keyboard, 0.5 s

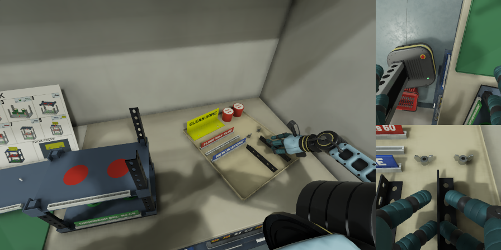R 367 579 482, -38 70 60, 84 0 54, 14, tips 19 -15 131, 19 15 131, -19 7 128, -19 -7 128. L -491 381 -58, 8 100 3, -38 0 93, 112, tips 19 67 131, 19 -66 131, -19 -66 131, -19 66 131. Base. Head -32 44. Camera 1486, 0 70 72, 100 0 0

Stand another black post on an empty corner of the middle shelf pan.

R> a70 r102 w8 k7 e10 l3
